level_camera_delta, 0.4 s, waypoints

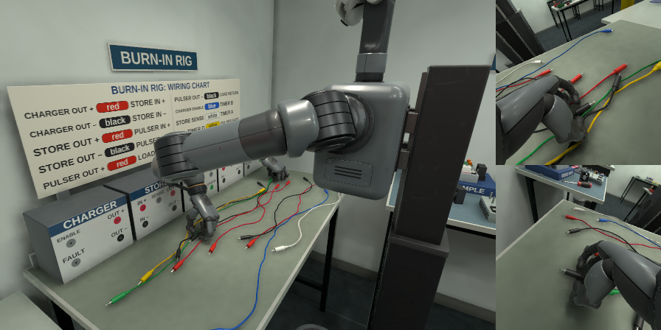R 147 496 1217, 9 94 33, 80 13 -58, 12, tips 17 26 108, 26 66 108, 6 44 75, -13 40 67. L -159 496 720, -27 94 -20, -83 -13 54, 13, tips 18 -25 108, 26 -66 108, 6 -44 75, -13 -40 67. Base. Camera 495, 0 33 94, 100 0 0

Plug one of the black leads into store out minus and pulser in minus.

R499502500500500500493t500505500i500496501m500500500r500500500 L498503502500498500494t500495500i500504501m500500500r500500500 B500500500
